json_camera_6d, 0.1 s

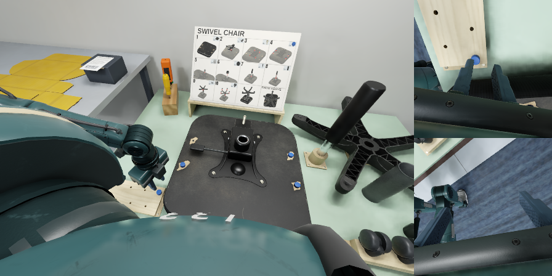R 484 297 183, -1 68 74, 85 39 -35, 110. L -165 145 570, 0 67 74, 49 -65 58, 30. Base. Head 32 48. Camera 586, 0 -67 -74
{"right": {"position": [0.484, 0.297, 0.183], "rotation": [0.526, -0.624, 0.578, 0.851, 0.390, -0.352], "gripper": 0.110}, "left": {"position": [-0.165, 0.145, 0.570], "rotation": [-0.869, -0.365, 0.333, 0.494, -0.647, 0.581], "gripper": 0.030}, "base": [0.000, 0.000, 0.000], "head": [0.552, 0.837]}

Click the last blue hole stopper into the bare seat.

{"right": {"position": [0.484, 0.297, 0.183], "rotation": [0.526, -0.624, 0.578, 0.851, 0.390, -0.352], "gripper": 0.110}, "left": {"position": [-0.167, 0.169, 0.580], "rotation": [-0.902, -0.319, 0.291, 0.432, -0.671, 0.603], "gripper": 0.030}, "base": [0.000, 0.000, 0.000], "head": [0.552, 0.837]}
